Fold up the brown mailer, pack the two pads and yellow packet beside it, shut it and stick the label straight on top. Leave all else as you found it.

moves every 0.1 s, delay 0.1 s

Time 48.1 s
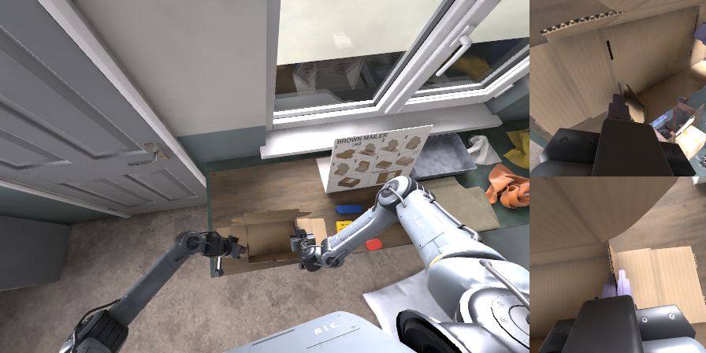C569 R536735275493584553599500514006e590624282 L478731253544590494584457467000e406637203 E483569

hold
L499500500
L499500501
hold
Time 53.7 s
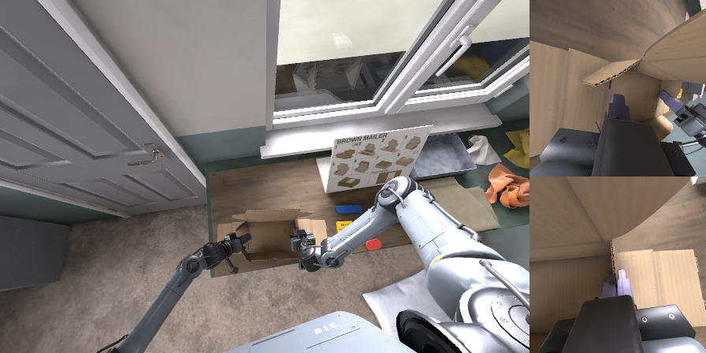C569 R537735275493584554599500513006e590624282 L483732268557572538578438500000e414643183 E483569

L491490498494501503500
L484481497487503507536
L483479497486503510500
L490482495487502512500e491495518
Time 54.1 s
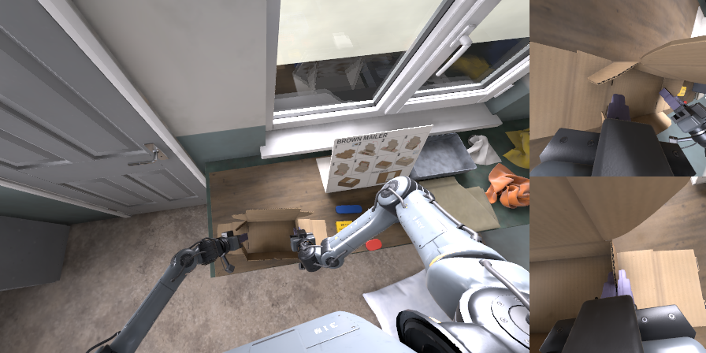C569 R537735275493584554599499513006e590624282 L479727267553580528582443505000e410641185 E483569

L495486492488501513500
L498488493489501514500
L501489493489502515500
L503489494490501515500
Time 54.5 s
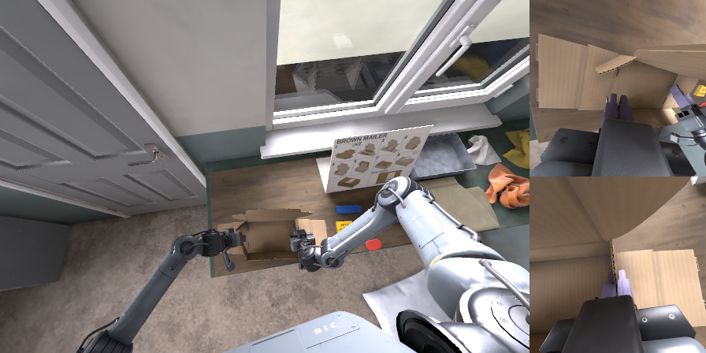C569 R537735275493584554599500513006e590624282 L477721264536592512592462512013e409640193 E483569

L504492494492500516500
L506495494494500518500
L508497495496501518500
L509498497497501517500
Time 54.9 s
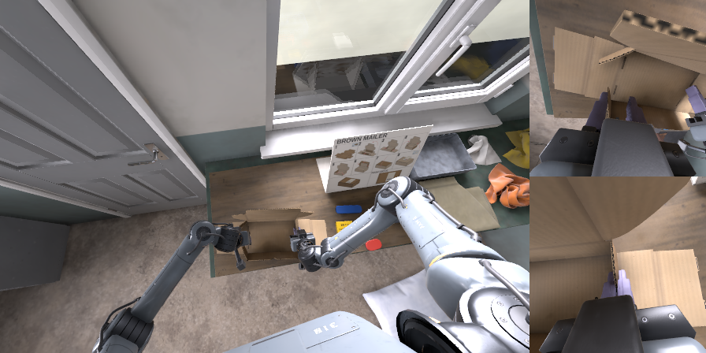C569 R537735275493584554599499513006e590624282 L480718262513599502598487515036e418643203 E483569

L505499499499500511500
hold
hold
hold
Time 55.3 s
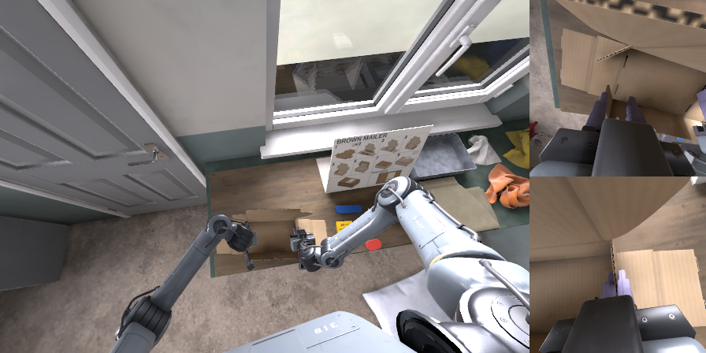C569 R537735275493584554599499513006e590624282 L481717261500600501599500514036e427645210 E483569

hold
L500500499
hold
hold
L500500499
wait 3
R499503500 L499513505499503500500
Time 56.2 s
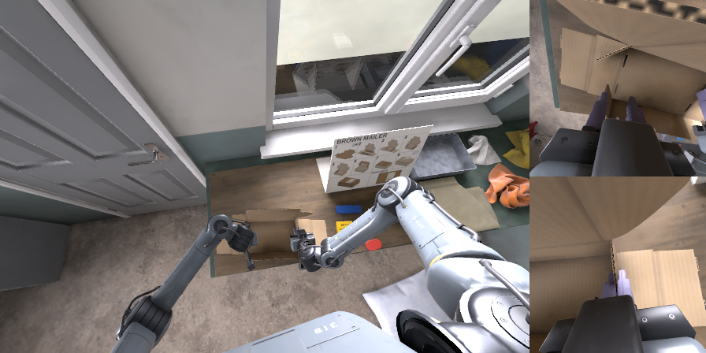C569 R537735275493584554599500513006e590624282 L482717261500600501599500514036e427645210 E483569

R499500500e508500497 L497526511499506501500
R498498500495499500500e522499492 L496525512500506501500
R499497501491500500500 L497518509500504500500
R499496502489500500500 L498514506500503500500
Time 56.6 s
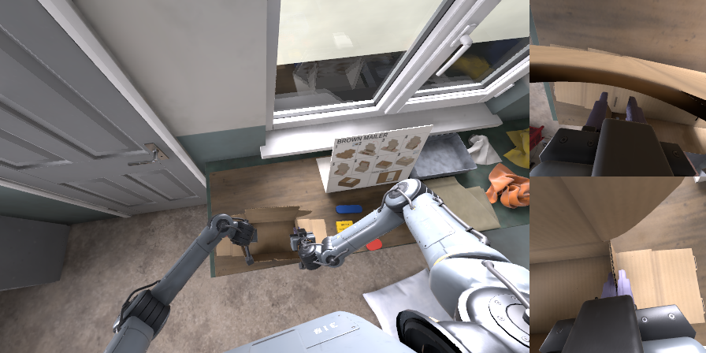C569 R536734275493587549599500514006e594624280 L481726265499600500600501507036e426644213 E483569

R499497503489499500500 L499511504500503500500
R500497502489499500500 L499506503
R500497503490500500500
R500498502494500500500
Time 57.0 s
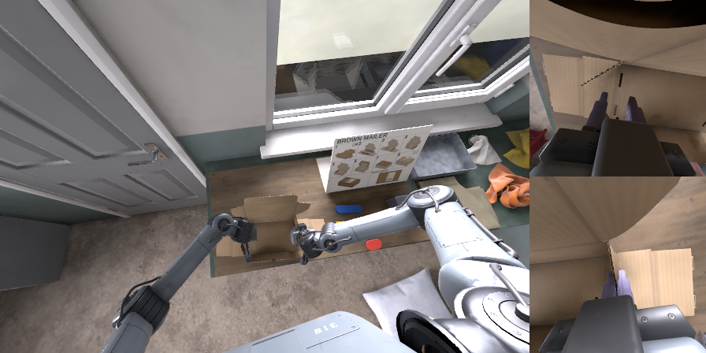C569 R536732276493594533599502514006e606622276 L480730267499600499600501504036e426643216 E483569

hold
hold
L500500499500500500464
hold
L500500500
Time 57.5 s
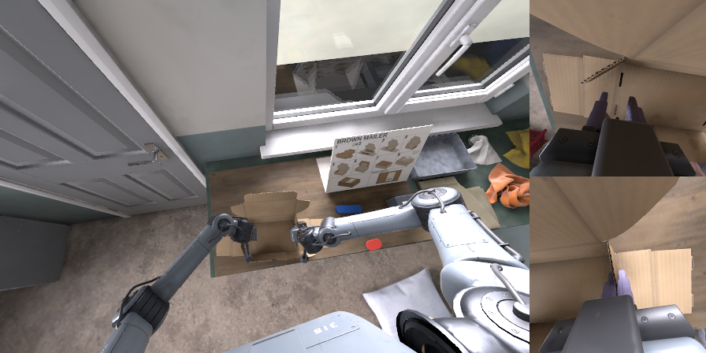C569 R536732277493595530599502514006e608622275 L480730267499600500600501504036e426643215 E483569

hold
hold
hold
hold
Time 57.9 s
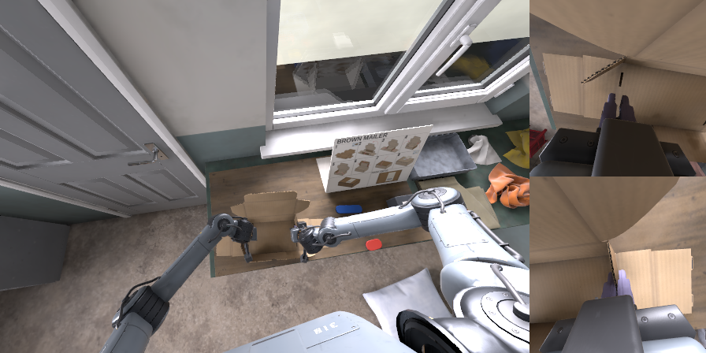C569 R536732277493595530599502514006e608622275 L480729267499600499600501504003e426643215 E483569

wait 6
L499500501
hold
hold
hold
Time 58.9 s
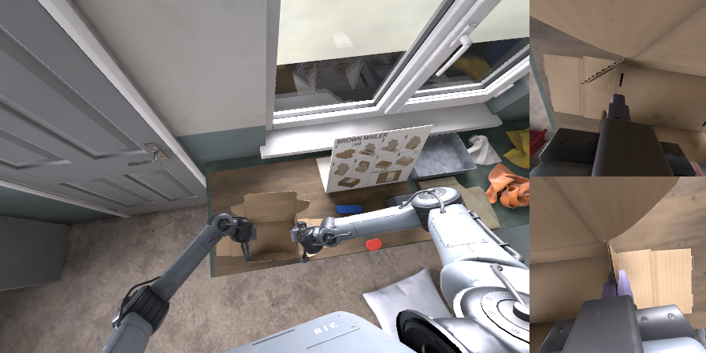C569 R536732277493595530599502514006e608622275 L480729267499600500600501504000e426643216 E483569

L500493496500498499500
L499486493501497499540
L499490495501498500540
L500497499500499500540
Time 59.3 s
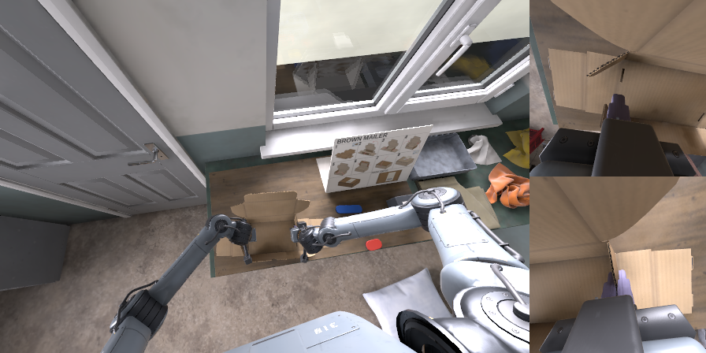C569 R536732277493595530599502514006e608622275 L480726265500600501600500507000e425643213 E483569

L501500500500499500540
L500500500500500500540
L500500500500500500540
L500500500500500500533
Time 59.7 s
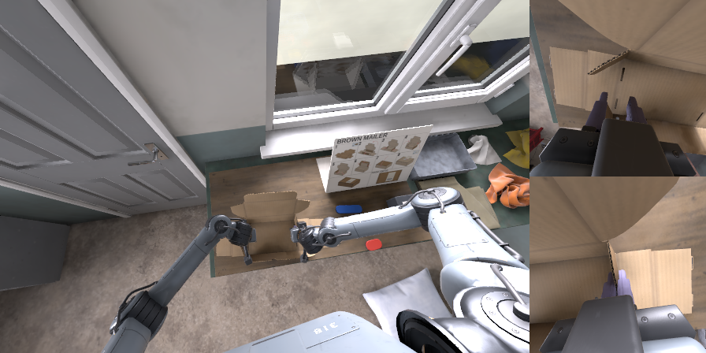C569 R536732277493595530599502514006e608622275 L480726265500600500600500508043e425644213 E483569

hold
hold
hold
L499500500
L495500500e496497502
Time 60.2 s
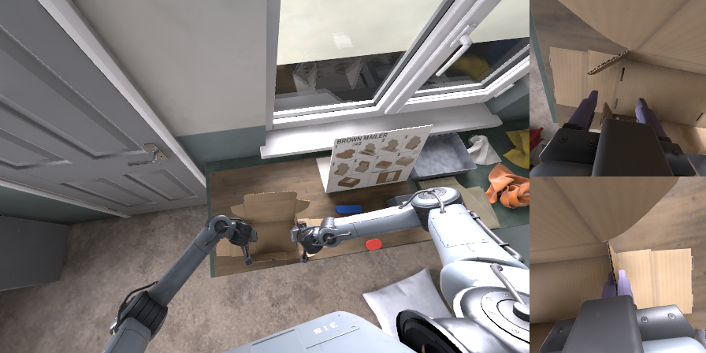C569 R536732277493595530599502514006e608622275 L480726265500600500600500508069e425644213 E483569

L492500500501500500500
L494503500507500501500
R500501500501500500500 L499506499514500501500
R499502499505500501500 L501506499518500501500
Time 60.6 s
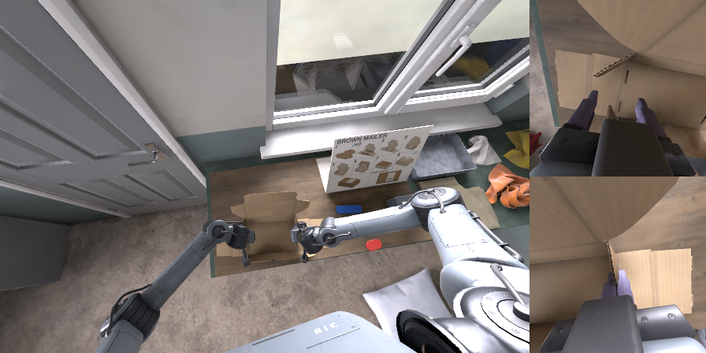C569 R536732277493595530599502514006e608622275 L478727265499600508600500508069e420643211 E483569

R499504498509500501500 L500505500518500501500
R500505498511500501500e481504509 L500505499518500501500
R501505498512500501500 L500505499519500501500
R501505498512500501500e476510505 L499505499519500501500
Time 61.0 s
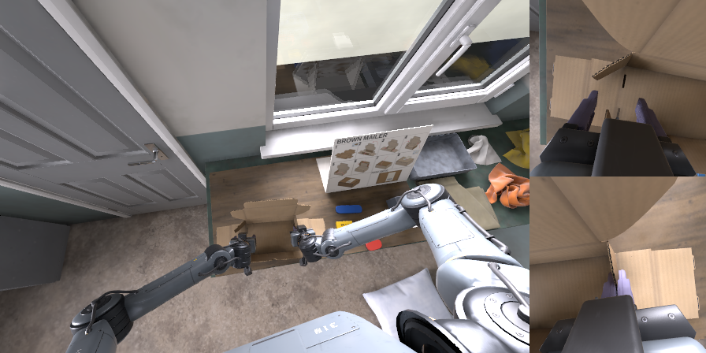C569 R536734276492590543599502514006e603623277 L478729265497594534600500508069e408636212 E483569

R501505498510500501500e479513499 L499505499518500501500
R501504499506500500500e487510496 L499505499518500501500
R500504499e497506493 L499504500517500501500e523502520
R500504500e502505493 L499505501511500501500e517507505
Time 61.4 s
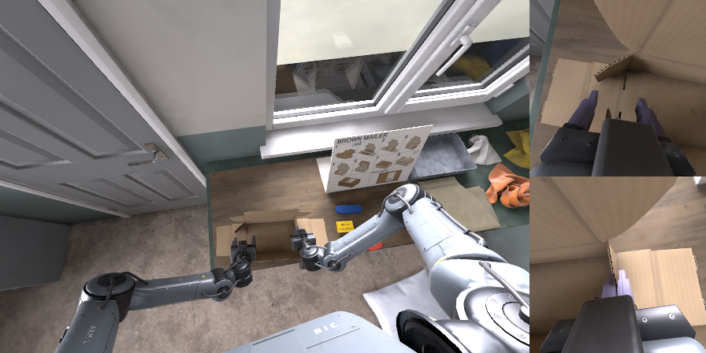C569 R536735276491584554599501515006e595626278 L478731265496582557600500508069e409632225 E483569

R500505500e502505493 L499508501e509508495
Re501504495 L499506505501500500500
R500505500500500500500 L499502510
L500502512
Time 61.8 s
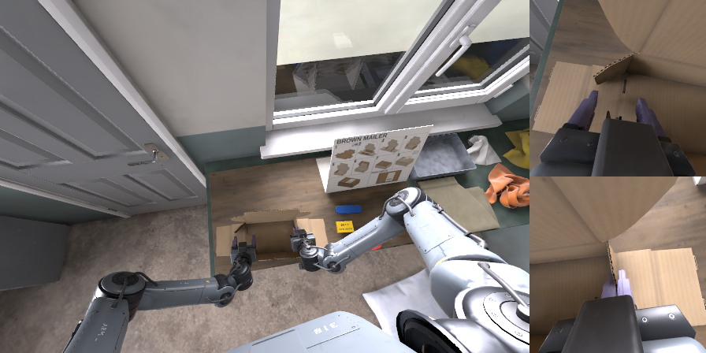C569 R536735276491584554599501515006e596627276 L478734266496578563600500507069e414634225 E483569

L502503511
L504504511
L505504510
hold
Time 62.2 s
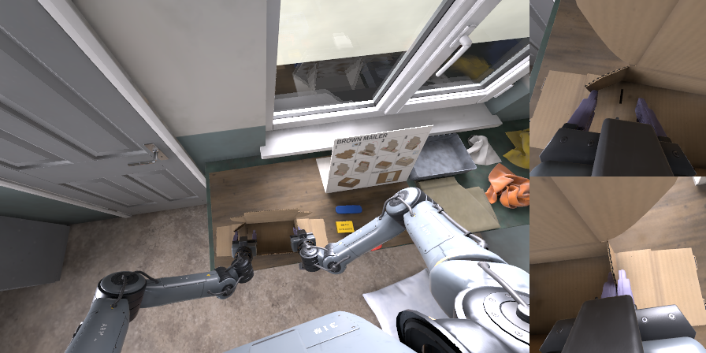C569 R536735276491584554599501515006e596628276 L479734272496578563600500507069e415634225 E483569

L501501501
L501501501500500500460
L501501501500500500460
L500501500501500500460
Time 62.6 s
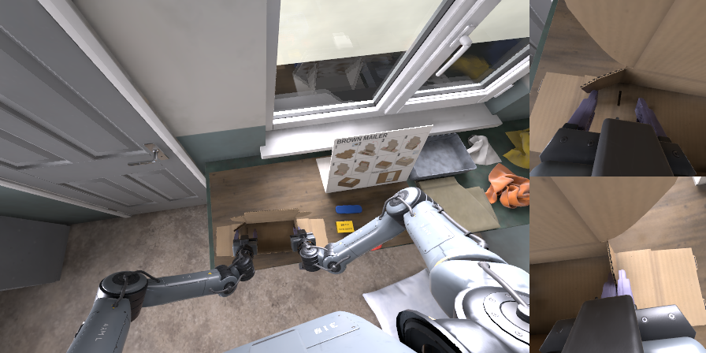C569 R536735276491584554599501514006e596627276 L479735273495578562600500507069e415635225 E483569

L500501500
L500501500500499500460
L499501500500499500460
hold
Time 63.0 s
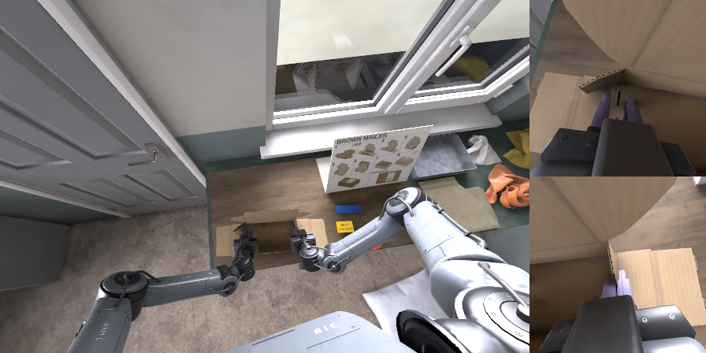C569 R536735276491584554599501514006e596628276 L479735273495578563600500508019e416635225 E483569

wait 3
L500503499
L500505498
L500506498
hold
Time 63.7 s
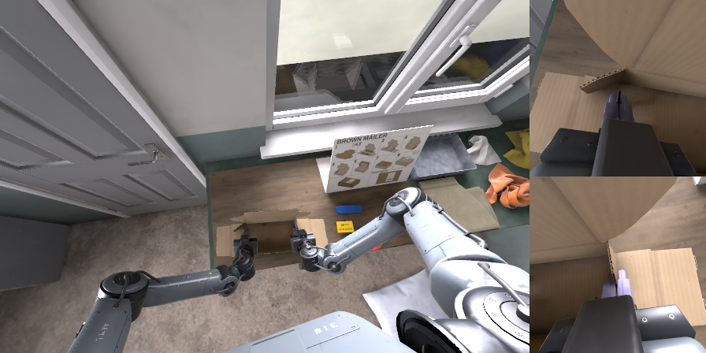C569 R536735276491584554599501514006e596628276 L479735273495578562600500508006e416635225 E483569

hold
L499504499501501500524
L499502500
L498501500
L499501498
L499498490
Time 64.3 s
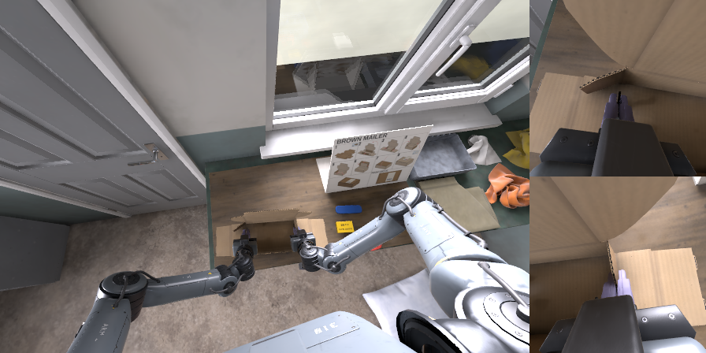C569 R536735276491584554599501514006e596627276 L479735273495578562600500507006e415635225 E483569

R500506499 L500495482499500500500e496498501
R500507499 L500492484492500499500e486495495
R500509499e501506491 L501488493486500499500
R500511498e503508488 L500485497482500499500
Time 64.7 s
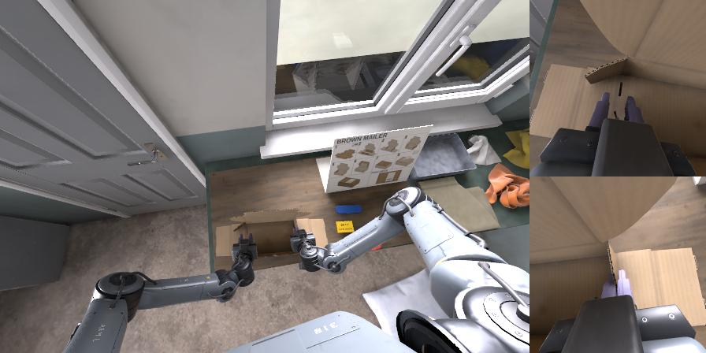C569 R536735276491584554599501514006e596627276 L479732268496581559600500507030e412634224 E483569

R500513498e501508489 L500485497482500498500
Re500507492 L498485497482500498500
L497485497482500499500
L497485497482500499500
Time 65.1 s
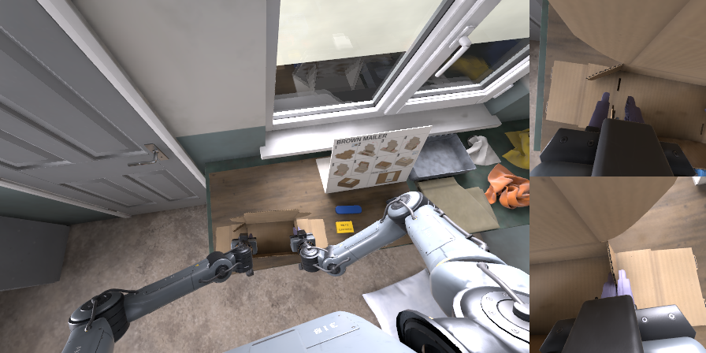C569 R536735275491584554599501514006e597629273 L480726267498594535600499508030e407636211 E483569

L498485496483500499470
L495486496484500499500
L491487497484500498500e560519494
L488492496488500493500e538510497
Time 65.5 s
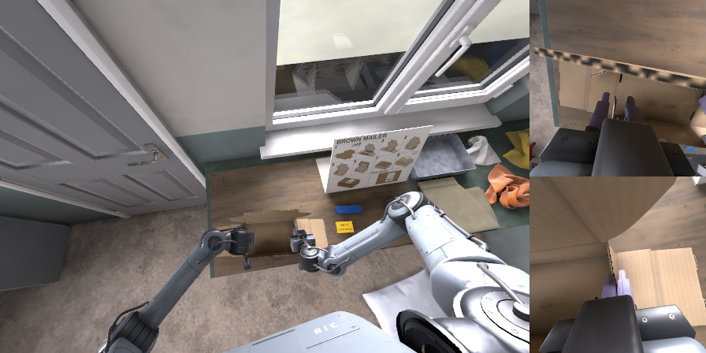C569 R536735275491584554599501514006e597629273 L479719266500599511600499507030e423646200 E483569

L486499496495500487500e501501491
L482503497499500483500
L482504499501500482500
L483504500501500482500
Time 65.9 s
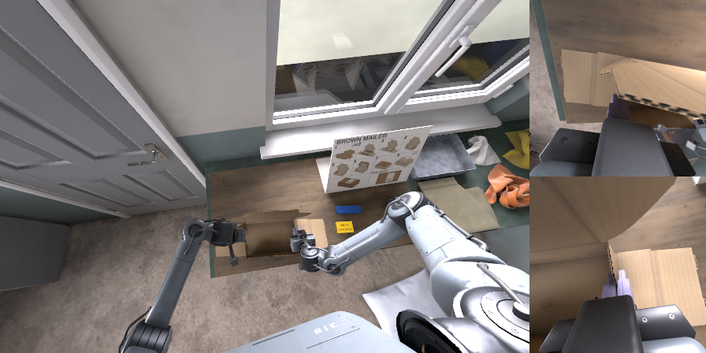C569 R536735276491584554599501514006e597629273 L473718265518598501598482507000e428648196 E483569

L484506501501500481500
L484507504502500481500
L484508505503500482500e483494503
L485509508503499482500e483493511
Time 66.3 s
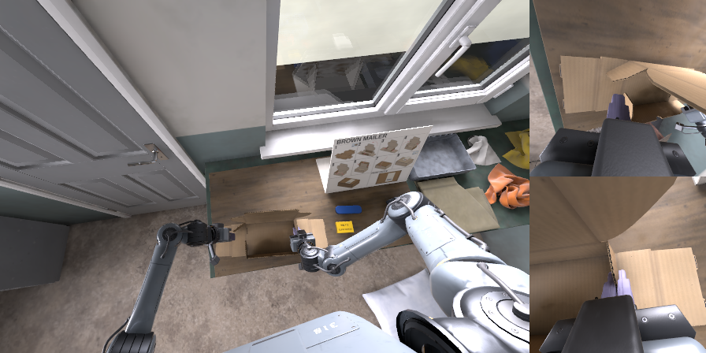C569 R536735275491584554599501514006e597629273 L466721266545589503589455507000e421646193 E483569

L486511511502499482500
L489512513502500482500
L490512514503500482500
L497511516503499485500
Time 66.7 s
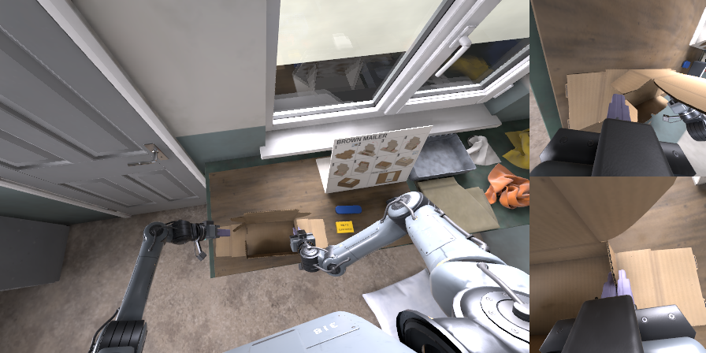C569 R536735276491584554599501514006e597629273 L461725271568573506573432505000e416643201 E483569

L507512519501500490500
L514512519500500494500
L512508514
L508505505
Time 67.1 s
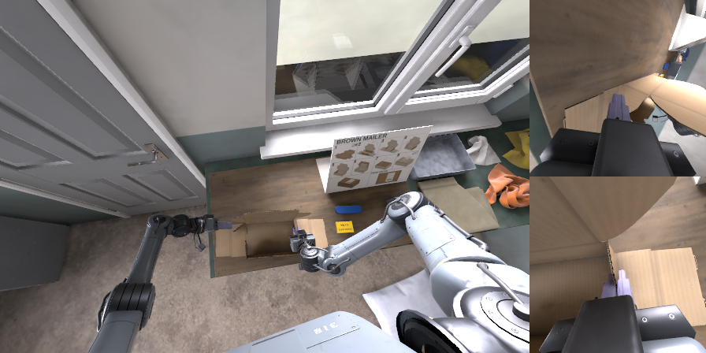C569 R536735275491584554599501514006e597629273 L463730281580560509560420503000e420638223 E483569

L504503501
hold
L498501498500500500500
L498500498
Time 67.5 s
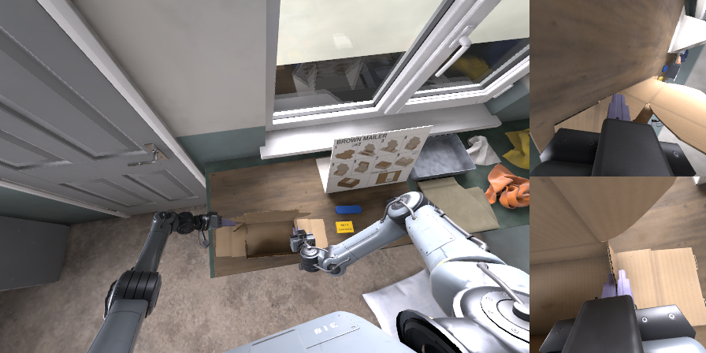C569 R536735275491584554599501514006e597629273 L466731283580560509560420503000e423637227 E483569

hold
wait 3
L498501498
L498501497
hold
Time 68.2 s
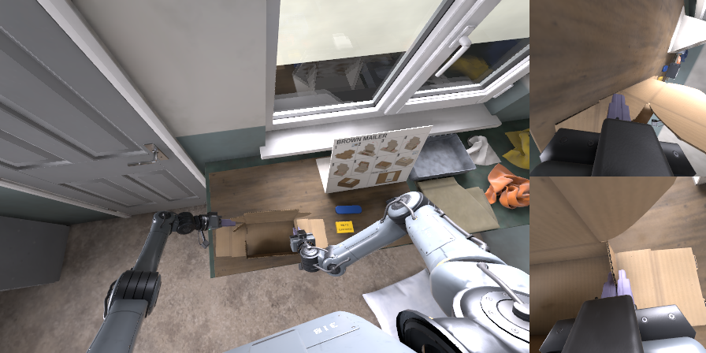C569 R536735275491584554599501514006e597629273 L466731282580560509560420503000e423637227 E483569

hold
hold
L502500490501499500500e493509476
L505501482503498501500
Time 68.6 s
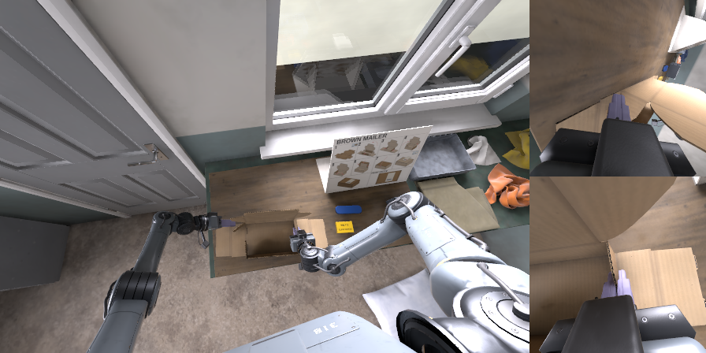C569 R536735276491584554599501514006e597629273 L466731282580560509560420503000e423637227 E483569

L511503475506497502500
L516502479509495503500
L520502482510495506500
L521501487510495509500
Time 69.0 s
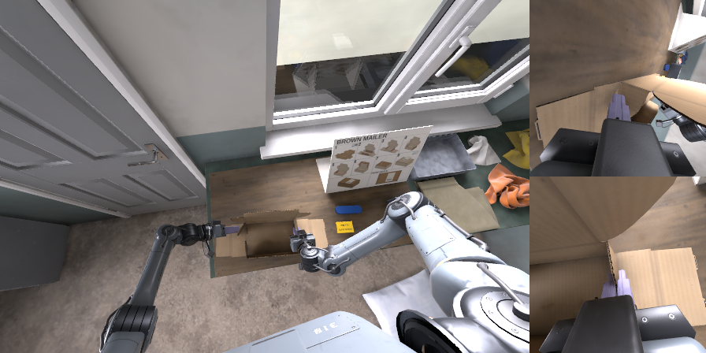C569 R536735275491584554599501514006e597629273 L471732274577561518562422499000e421645204 E483569

L520501493508494512500
L518501496507494513500
L514500500506495512500
L511500501504497511500
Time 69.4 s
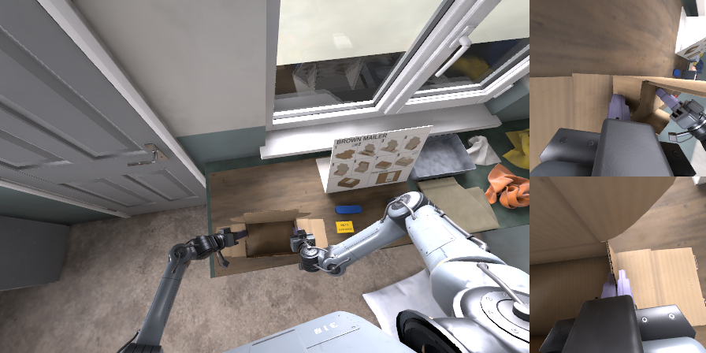C569 R536735276491584554599501514006e597629273 L480732272564570532575434495000e427648184 E483569

L509500502503497510500
L510501503503497510500
L512501508504496512500
L513500513504496513500
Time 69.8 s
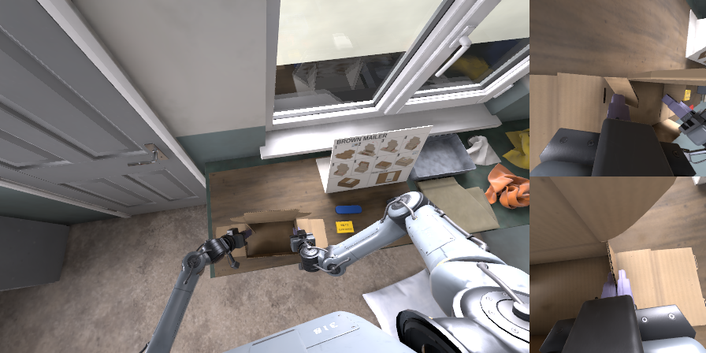C569 R536735276491584554599501514006e597629273 L484732273551577539584446496000e432648178 E483569

L509500511503498509500
L504500506501499504500
L500501502
hold
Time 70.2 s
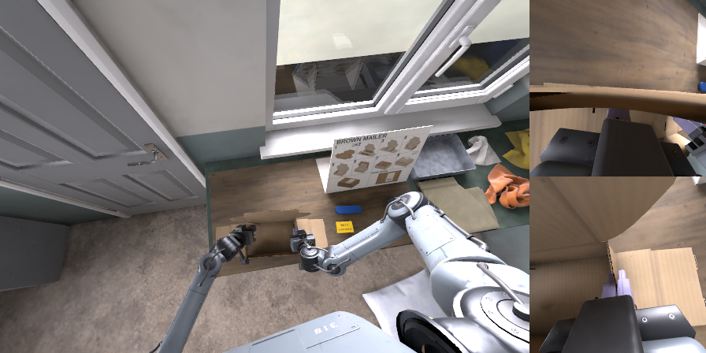C569 R536735276491584554599501514006e597629273 L488732278539581544591458497000e437649178 E483569

hold
L498501497500501499500
L493501490499502495500
L487500484497503491500
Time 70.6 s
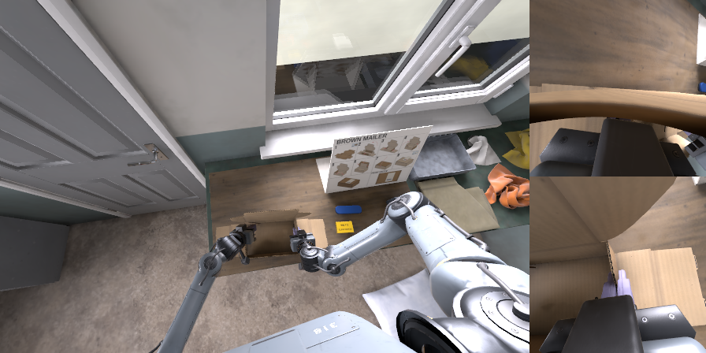C569 R536735276491584554599501514006e597629273 L489732278540581544590457497000e437649178 E483569

L486500485496503490500
L489500491496503490500
L490500494497503490500
L489499494496503492500
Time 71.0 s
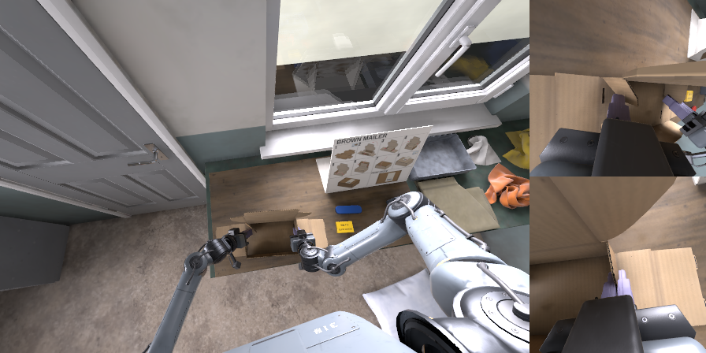C569 R536735276491584554599501514006e597629273 L484732273552576538583445496000e432648178 E483569

L485492495492503498500
L482484496488503505540
L484481496488502510540
L489482495491501513540
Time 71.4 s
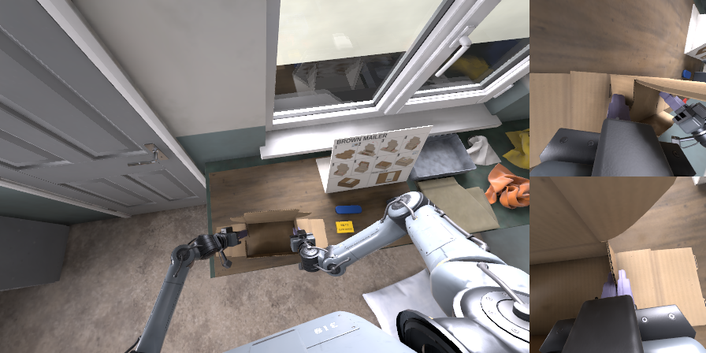C569 R536735276491584554599501514006e597629273 L478728271556578527581442499000e427648182 E483569

L494485494494500515540
L497487493496500516535
L500489493496499517500
L501490494497499517500
